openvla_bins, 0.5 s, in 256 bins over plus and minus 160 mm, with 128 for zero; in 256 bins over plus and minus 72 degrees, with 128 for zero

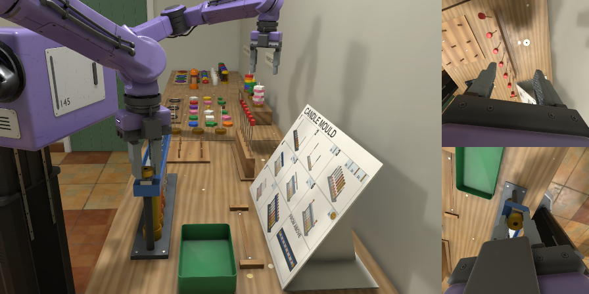R -149 44 709, -3 93 35, -83 17 -53, 28. L 145 -259 1190, -3 93 35, 92 16 -35, 66. Base. Camera 498, 2 -93 -35

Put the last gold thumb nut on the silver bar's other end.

128 128 128 128 128 128 48 137 173 141 128 117 124 166 128 128 128
